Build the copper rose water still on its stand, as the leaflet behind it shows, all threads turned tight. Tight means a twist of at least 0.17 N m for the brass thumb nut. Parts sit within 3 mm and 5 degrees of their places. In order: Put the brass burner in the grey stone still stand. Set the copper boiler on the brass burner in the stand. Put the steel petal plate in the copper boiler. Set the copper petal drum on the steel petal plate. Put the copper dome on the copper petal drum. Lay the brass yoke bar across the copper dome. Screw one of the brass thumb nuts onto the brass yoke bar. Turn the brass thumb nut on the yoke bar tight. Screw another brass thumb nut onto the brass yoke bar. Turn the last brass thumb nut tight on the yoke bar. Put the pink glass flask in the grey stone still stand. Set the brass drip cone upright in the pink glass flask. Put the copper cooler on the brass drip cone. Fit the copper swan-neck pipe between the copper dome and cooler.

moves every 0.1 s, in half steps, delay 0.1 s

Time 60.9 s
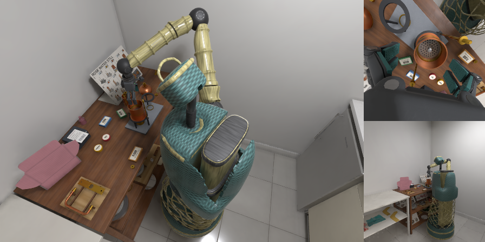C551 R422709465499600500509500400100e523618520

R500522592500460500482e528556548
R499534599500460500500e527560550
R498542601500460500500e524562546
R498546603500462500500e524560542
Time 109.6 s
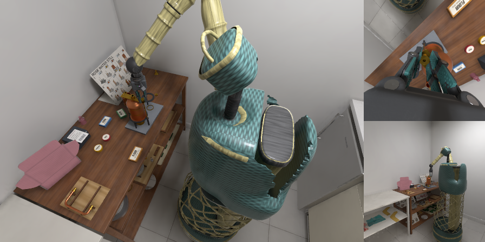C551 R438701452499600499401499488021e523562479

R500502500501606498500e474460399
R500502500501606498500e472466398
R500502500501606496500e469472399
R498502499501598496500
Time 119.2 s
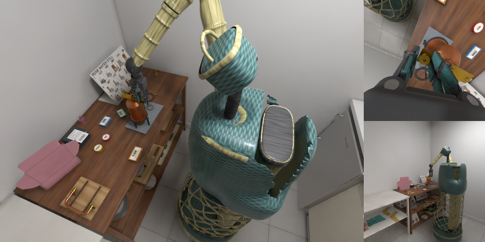C551 R438701452500600500400500508032e520558471

R501500498500396500500
R500500500498394499500e513556585
R498500499498396499500e514560583
R500500500500396500500e511560575
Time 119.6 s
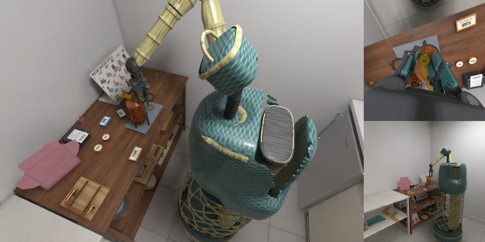C551 R438701452500600500431500428032e525572494

R501500498500394500500
R501500498498394499500e507556559
R499500497498394499500e506556556
R500500500500396500500e504554549
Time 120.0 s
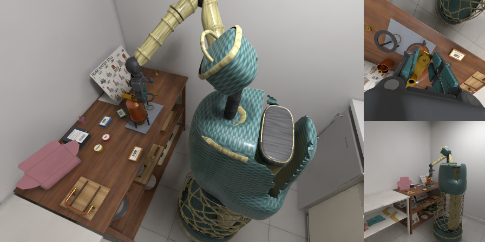C551 R438701452500600500503500400032e526585508

R500500500500396500500
R501500498500396500500e501548539
R499500497498394499500
R499500497498394499500e500544532
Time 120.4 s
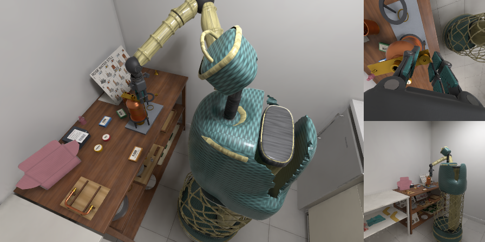C551 R438701452500600500573500432032e527595516

R500500500500396500500
R501500498499396502500e500540526
R501500498498394499500
R500500500500394500500e499538523
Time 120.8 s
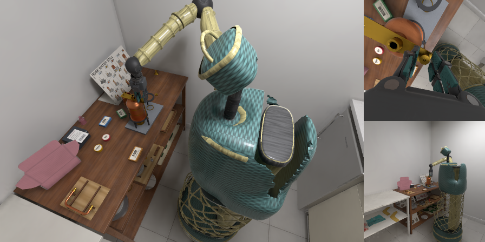C551 R438701452500600500600500504032e527603522

R498500499500396500500
R501500498500396500500e499534519
R501500498498396499500
R501500498498394499500
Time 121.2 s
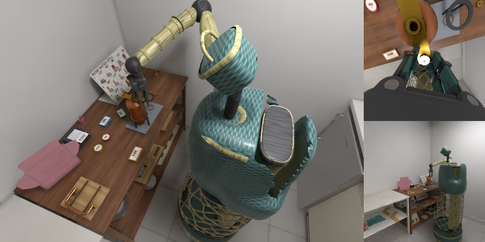C551 R438701452500600500568500573032e526610526

R498500499500394500500e499530514
R500500500500394500500
R500500500498394499500
R501498498500418500500e498520510
